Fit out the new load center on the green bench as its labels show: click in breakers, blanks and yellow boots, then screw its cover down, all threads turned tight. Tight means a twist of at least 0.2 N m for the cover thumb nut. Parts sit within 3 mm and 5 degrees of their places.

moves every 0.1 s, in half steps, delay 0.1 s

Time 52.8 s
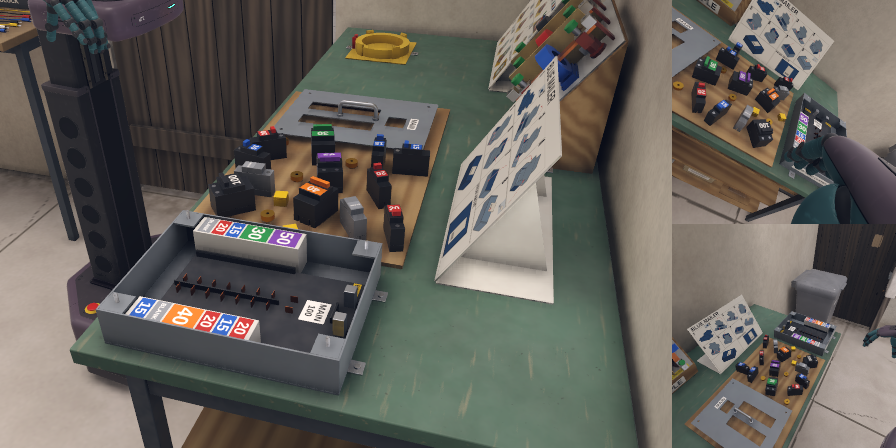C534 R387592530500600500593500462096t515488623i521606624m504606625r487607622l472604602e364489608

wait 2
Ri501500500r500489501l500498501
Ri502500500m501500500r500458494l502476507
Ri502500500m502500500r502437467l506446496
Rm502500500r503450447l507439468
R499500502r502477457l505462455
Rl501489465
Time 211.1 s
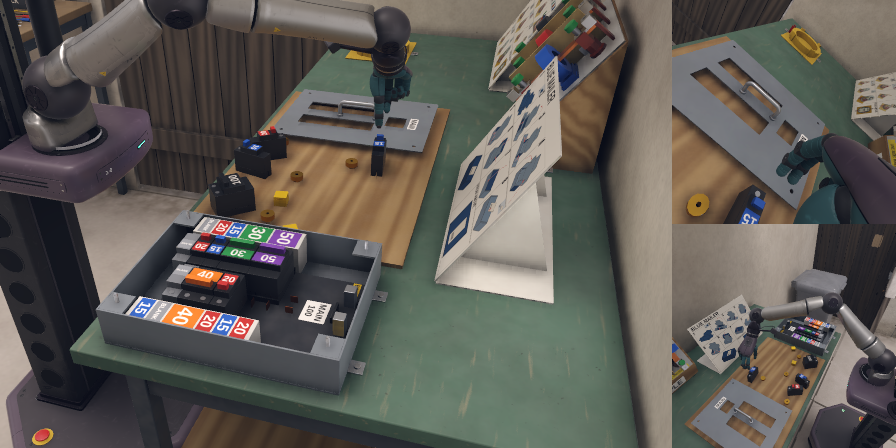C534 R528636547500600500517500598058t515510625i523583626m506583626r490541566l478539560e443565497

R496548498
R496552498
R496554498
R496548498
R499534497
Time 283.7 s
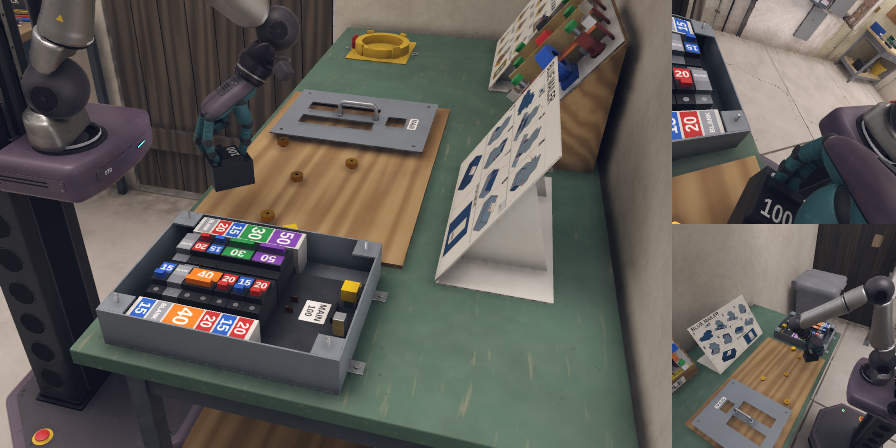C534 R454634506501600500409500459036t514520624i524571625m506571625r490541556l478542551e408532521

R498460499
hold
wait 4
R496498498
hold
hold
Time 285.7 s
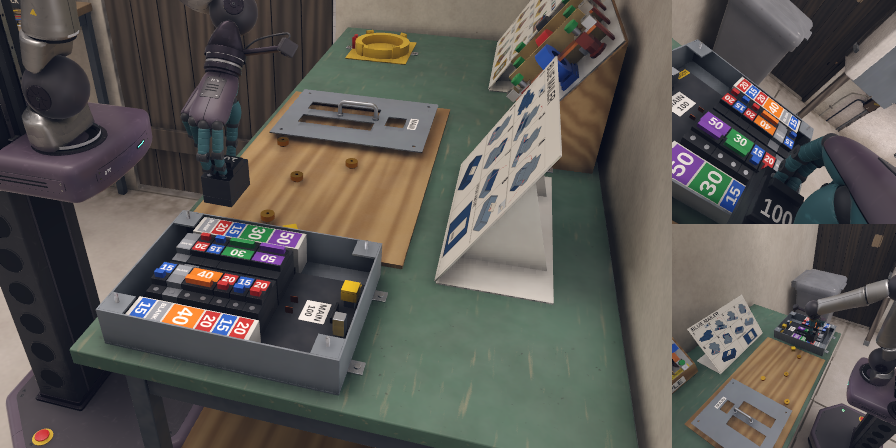C534 R459624473500600501477501403036t514520624i524571625m506571625r490543556l478542551e389527520

R561498385499402497500
R569500393499406497500e525510448
R575502400497410497500e530516426
R581506405497412497500
R585512411497412497500
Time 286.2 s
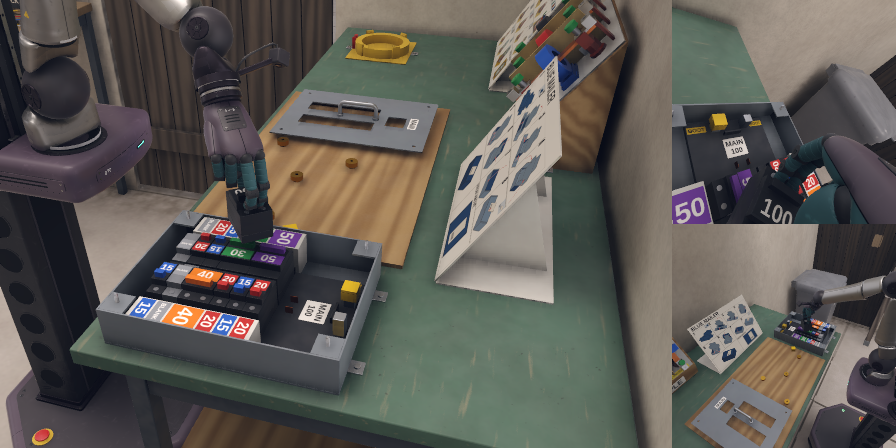C534 R472625449498600502546502411036t514520624i524571625m506571625r490543556l478542551e392528512

R586514418500412496500
R583514430500412496500
R568510445501422494500
R550504461501440494500
R529500478501462494500
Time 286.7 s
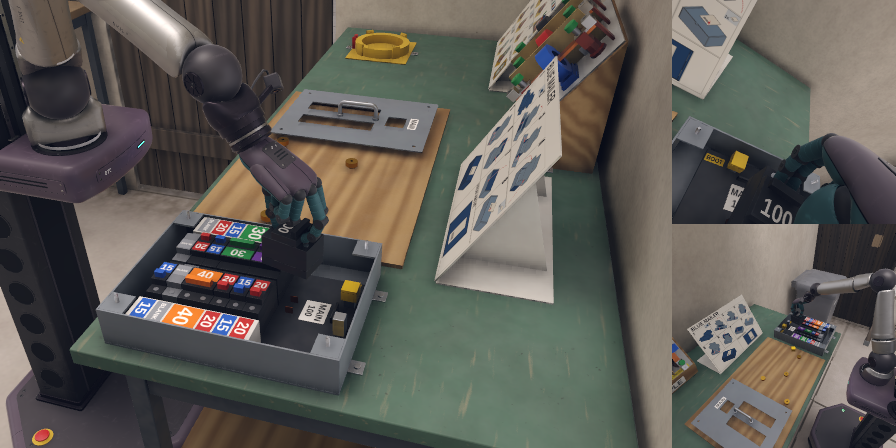C534 R490629433498600500590502457036t514520624i524571625m506571625r490543556l478542551e395539482

R515498491
hold
hold
hold
hold
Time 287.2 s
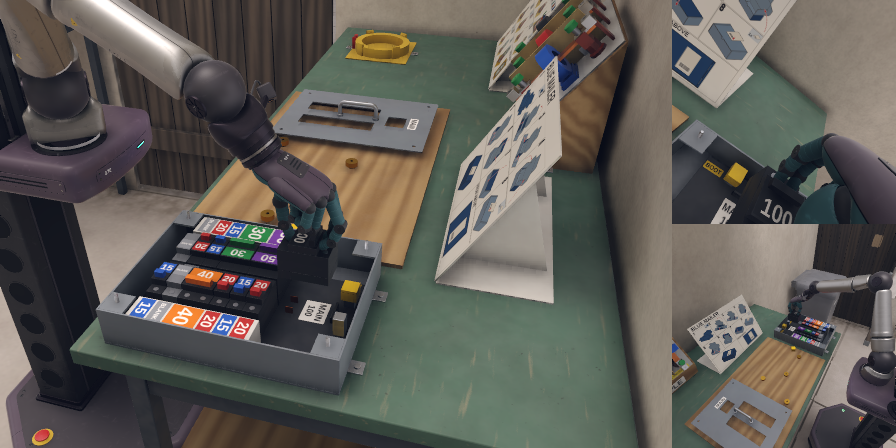C534 R494629430500600500596500472036t514520624i524571625m506571625r490543556l478542551e394544473

hold
R498496504
R500496504
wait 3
R501512503502500505500
R503528503502500510500
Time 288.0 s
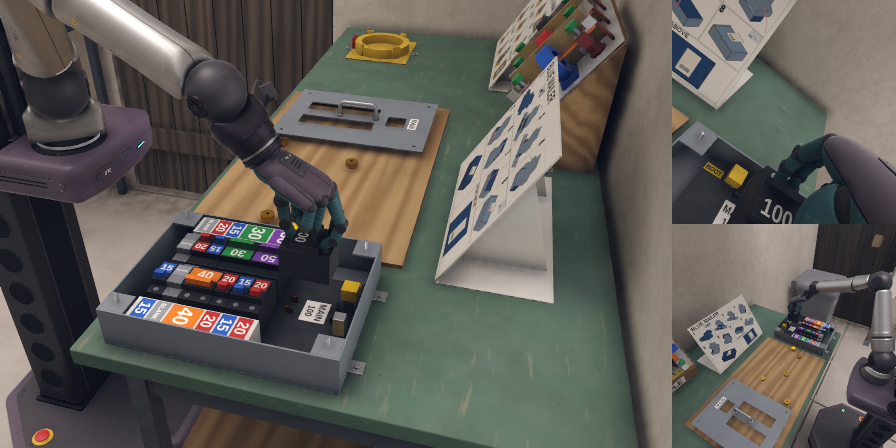C534 R494629430500600500596500472036t514520624i524571625m506571625r490543556l478542551e394544473

R505548502503500512500
R505558502502500510500
R502560501502500510500
R499556502
R497536501
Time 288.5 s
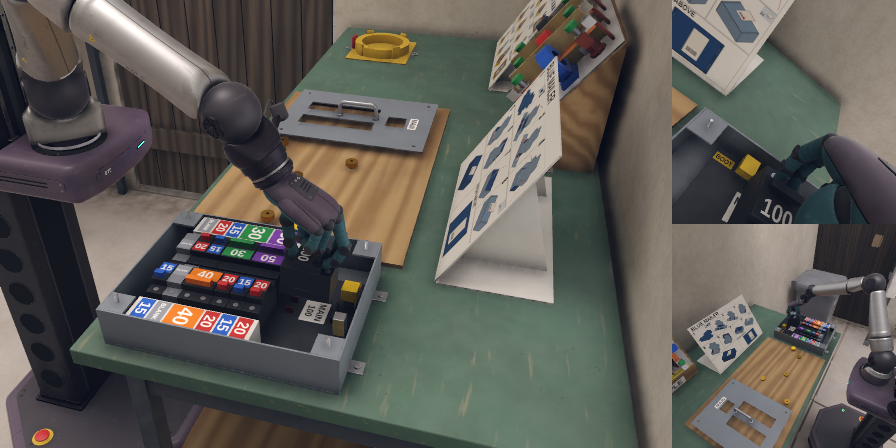C534 R495639430493600502596507472036t514520624i524571625m506571625r490543556l478542551e400548471

hold
R497502501
hold
hold
hold
hold
